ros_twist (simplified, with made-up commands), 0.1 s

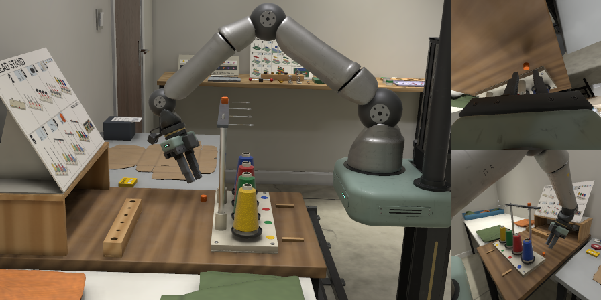R 537 3 865, -41 22 -88, -47 -88 0, 30. Camera 442 1478 1353, 1 -96 -27, -100 -1 2

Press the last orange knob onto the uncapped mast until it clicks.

twist: {linear: {x: -0.039, y: 0.026, z: -0.082}, angular: {x: 0.00, y: 0.00, z: 0.00}}
gripper: {position: 0.030}
